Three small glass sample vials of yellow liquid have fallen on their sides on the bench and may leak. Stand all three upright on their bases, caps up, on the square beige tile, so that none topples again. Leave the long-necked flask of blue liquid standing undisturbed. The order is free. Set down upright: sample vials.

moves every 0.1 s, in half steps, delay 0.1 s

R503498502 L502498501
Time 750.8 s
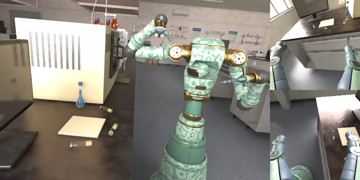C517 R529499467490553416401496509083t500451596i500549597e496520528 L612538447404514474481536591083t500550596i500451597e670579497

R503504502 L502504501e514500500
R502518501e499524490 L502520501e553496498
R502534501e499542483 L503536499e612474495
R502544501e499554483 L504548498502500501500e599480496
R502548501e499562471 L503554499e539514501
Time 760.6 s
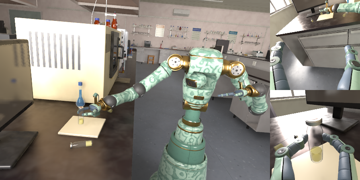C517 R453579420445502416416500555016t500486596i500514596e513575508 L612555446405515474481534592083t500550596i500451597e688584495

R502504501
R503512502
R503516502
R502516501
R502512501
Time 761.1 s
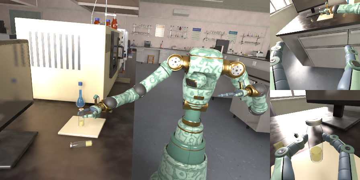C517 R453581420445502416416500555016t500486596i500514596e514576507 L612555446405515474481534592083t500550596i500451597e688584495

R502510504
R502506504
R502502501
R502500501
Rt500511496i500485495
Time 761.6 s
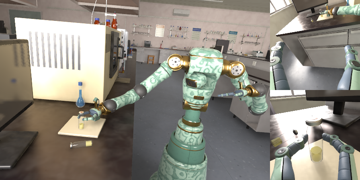C517 R453584420445502416416500555016t500486596i500514596e515577506 L612555446405515474481534592083t500550596i500451597e688584495

Rt500504499i500495499
Rt500499500i500501500
Rt500497500i500503500
Rt500495500i500504500
Rt500494500i500505500
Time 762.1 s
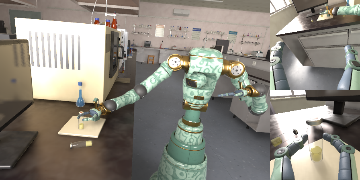C517 R453584420445502416416500555020t500485596i500516597e515577506 L612555446405515474481534592083t500550596i500451597e688584495

hold
hold
hold
hold
R506494509
R511490516
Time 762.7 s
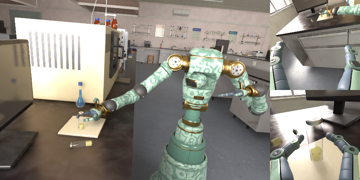C517 R453584420445502416416500555031t500479596i500521597e515577506 L612555446405515474481534592083t500550596i500451597e688584495

R520482529
R527474540
R533468549501506498500
R533468553501514498500e528528546
R517480544501524498500e542534512
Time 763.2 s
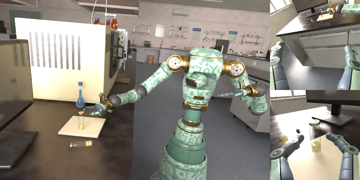C517 R459579428444503418417500556031t500479596i500521597e517581517 L612555446405515474481534592083t500550596i500451597e688584495

R502494527501534498500e555540473
R497500517501536498500e560538450
R495500516501536498500e559530443
R495500516499536497500e558522437
R497498517498536496500e558514435
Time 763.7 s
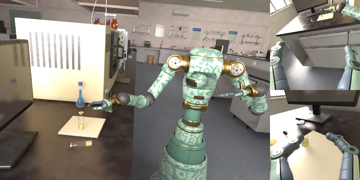C517 R460577436422505438438500578031t500479596i500521597e531591511 L612555446405515474481534592083t500550596i500451597e688584495

R496498518496536495500e554506432
R496498518495536497500e551498433
R498498518493536496500e546490434
R497496519493536493500
R496496521491534492500
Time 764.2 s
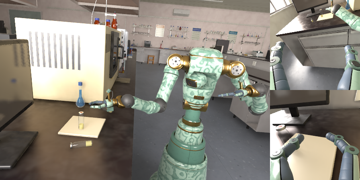C517 R458577441406507468468506595031t500479596i500521597e546592494 L612555446405515474481534592083t500550596i500451597e688584495

R498496522489534491500
R498494525488532490500
R498494525486532489500
R497494527485530486500
R499492528483528485500
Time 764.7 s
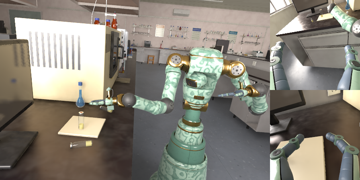C517 R457577448401515498501518598031t500479596i500521597e552586481 L612555446405515474481534592083t500550596i500451597e688584495

R501492529483526482500
R501492529481524478500
R501492529480520476500
R504492528481516474500
R505492527482512472500
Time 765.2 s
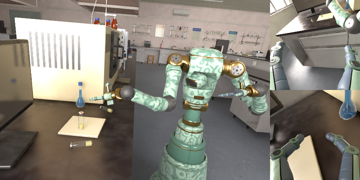C517 R458576455408535517528532591031t500479596i500521597e552580473 L612555446405515474481534592083t500550596i500451597e688584495

R505494527483510470500
R505494527484508469500
R505494527485506467500
R504494524488504466500
R505496522489502465500
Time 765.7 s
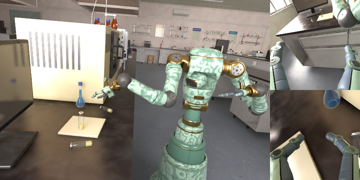C517 R459575462424562517546534582031t500479596i500521597e549571467 L612555446405515474481534592083t500550596i500451597e688584495

R505498522489500465500
R505498522491498466500
R505498518494496465500
R505500518495496464500
R505500518495498464500e460472503
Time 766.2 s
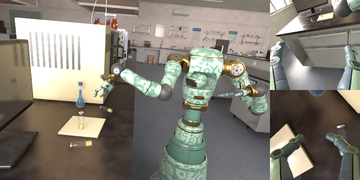C517 R461575467449585510556524580031t500479596i500521597e541561463 L612555446405515474481534592083t500550596i500451597e688584495

R505500515496496465500
R505502515498494466500
R505504515499494464500
R506504513501494465500e465462506
R507506511502494466500e470452502
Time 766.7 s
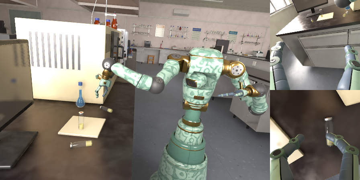C517 R463576471481598506558506582031t500479596i500521597e530553465 L612555446405515474481534592083t500550596i500451597e688584495

R506506509502494466500e467454508
R506506509504494467500e468462513
R506506509504494472500e472470515
R505504508503496476500e476476516
R504502505502498485500e482480510
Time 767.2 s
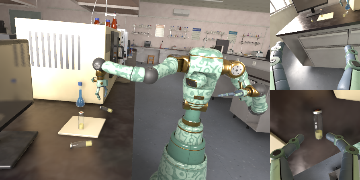C517 R465578473512599509551486585031t500479596i500521597e522542468 L612555446405515474481534592083t500550596i500451597e688584495

R503500502503498492500
hold
hold
hold
R503510502
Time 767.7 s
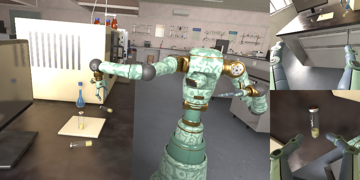C517 R465579474520597511549481585031t500479596i500521597e520540469 L612555446405515474481534592083t500550596i500451597e688584495

R505524503
R507540507
R511552509
R511550509
R509542508498500499500t500505500i500495500
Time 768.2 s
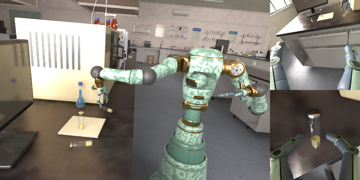C517 R467589475520597511549481585031t500479596i500521597e521545469 L612555446405515474481534592083t500550596i500451597e688584495

R506528506
R505516503t500505500i500495500
R503506502t500505500i500495500
Rt500505500i500495500
Rt500505500i500497500
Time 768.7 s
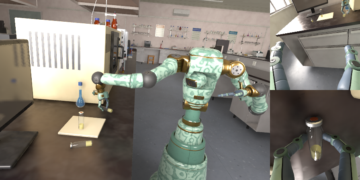C517 R468595475521597510549481585020t500485597i500516597e522549469 L612555446405515474481534592083t500550596i500451597e688584495

Rt500504498i500492497
Rt500509496i500484493
Rt500513493i500478489
R502496501i500480491
R502486501t500514494i500480491
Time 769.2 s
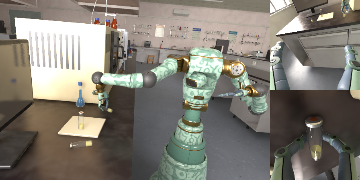C517 R468595475520597510549481585017t500487596i500514596e522549469 L612555446405515474481534592083t500550596i500451597e688584495

R500474500501500503500t500513495
R498462496499496509500
R498454492498490518500e521478478
R497456486498486525500
R495464485498484529500
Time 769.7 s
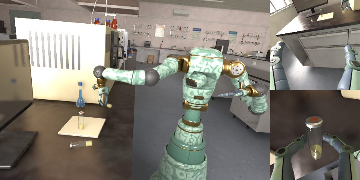C517 R467586474510599510546486588017t500487596i500514596e524545467 L612555446405515474481534592083t500550596i500451597e688584495

R493470484499484532500
R492472483499482532500
R489474479497482531500
R489478476497482531500
R489480476499482532500
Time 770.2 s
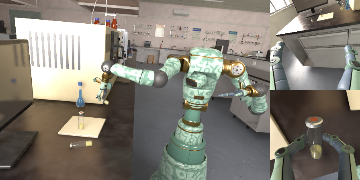C517 R464579468479597507533500594017t500486596i500514596e534545461 L612555446405515474481534592083t500550596i500451597e688584496

R487482475499482532500
R486486473499484532500
R485488472498484534500
R484490473497482531500
R484490473497482531500
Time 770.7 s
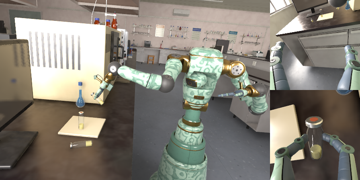C517 R459575460449586500515509598017t500486596i500514596e542550458 L612555446405515474481534592083t500550596i500451597e688584496

R485494472499482532500
R485496472499482532500
R484498473497484531500
R484500473497484531500
R485502472497482531500
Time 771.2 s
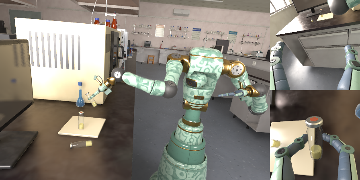C517 R454573451426567488495513599017t500487596i500514596e547557459 L612555446405515474481534592083t500550596i500451597e688584496

R485502474499482532500
R486504477498482534500
R486506477496482533500
R487508480497482531500
R486508482499484532500
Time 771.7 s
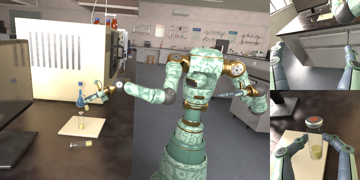C517 R449574443413541472474510596017t500486596i500514596e548567465 L612555446405515474481534592083t500550596i500451597e688584496

R487510483499484532500
R490510486498484529500
R494510491498486525500
R495510492499488521500
R497510493499492513500
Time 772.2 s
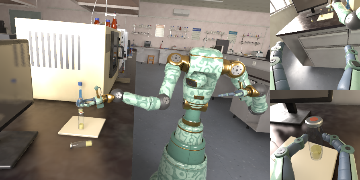C517 R446577439410516459459502591017t500487596i500514596e544579476 L612555446405515474481534592083t500550596i500451597e688584496

R498508496499496506500
R498504499
hold
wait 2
R502504501
R500512500
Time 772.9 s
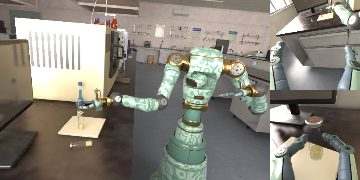C517 R446579438411512457456501590017t500487596i500514596e542582480 L612555446405515474481534592083t500550596i500451597e688584496

R499516502503500499500
R499516502
R502514501
R502512501
R501508503
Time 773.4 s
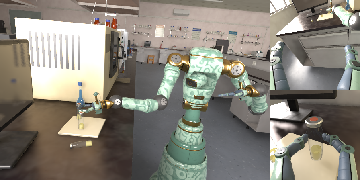C517 R446583438411512457456499590017t500487596i500514596e542582481 L612555446405515474481534592083t500550596i500451597e688584496

R501504503
hold
Rt500510496i500485494
Rt500504499i500495499
Rt500499500i500501500
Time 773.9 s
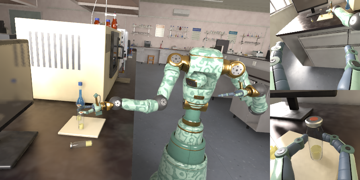C517 R446584438411512457456499590017t500486596i500514596e542583481 L612555446405515474481534592083t500550596i500451597e688584496

R501500503t500497500i500503500
Rt500495500i500504500
Rt500494500i500505500
Ri500504500
hold
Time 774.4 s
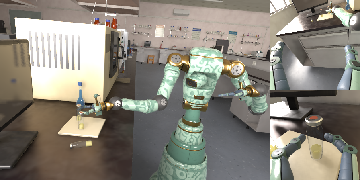C517 R446585438411513457456500590028t500480596i500519597e542583481 L612555446405515474481534592083t500550596i500451597e688584495

hold
hold
R507494504
R514488509
R526480514
R539472520
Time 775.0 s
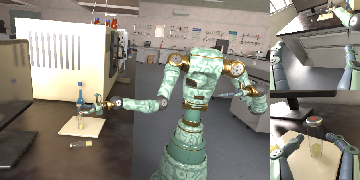C517 R447584438411513457456499590031t500479596i500521597e543583481 L612555446405515474481534592083t500550596i500451597e688584496

R549462519499500497500
R552454511500500493500
R544452490501500487500
R533452466502502482500
R526452450501502479500
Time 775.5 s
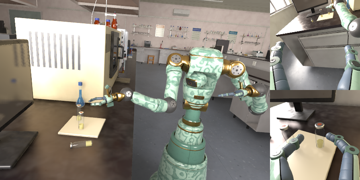C517 R459573440412518457456502590031t500479596i500521597e555583477 L612555446405515474481534592083t500550596i500451597e688584495

R523450441501502479500
R523446437502502478500
R525444431502502475500
R525442426502502475500e499414457
R523444425502502475500
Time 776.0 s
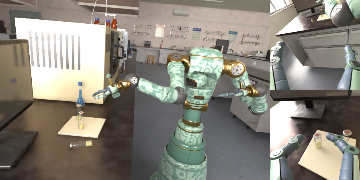C517 R466560423417537459459509591031t500479596i500521597e560561459 L612555446405515474481534592083t500550596i500451597e688584496

R519452425503502473500
R515462424501502472500
R504478437502504475500
R495494455502502478500
R495504473501500484500
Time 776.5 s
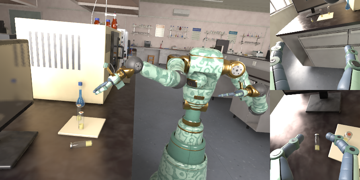C517 R471549402427557462465517592031t500479596i500521597e552541454 L612555446405515474481534592083t500550596i500451597e688584495

R497506486501500491500
R499504494
hold
hold
hold
